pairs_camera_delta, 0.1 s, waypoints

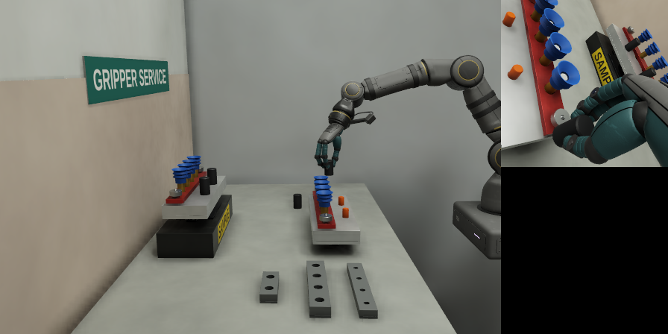R 222 -8 1356, 3 98 20, -81 14 -57, 16, tips 13 24 104, 20 53 105, 5 53 105. Base. Camera 413, -3 -98 -20

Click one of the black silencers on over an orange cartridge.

position x=+4 y=-15 z=-48 rotation rx=-0.3 ry=-10.8 rz=-2.2 grip=-15 thumb thumb_x=+3 thumb_y=+24 thumb_z=-9 index index_x=-2 index_y=-12 index_z=-4 middle middle_x=-1 middle_y=-12 middle_z=-5 | base forward=-1 left=+0 turn_left=+0.0
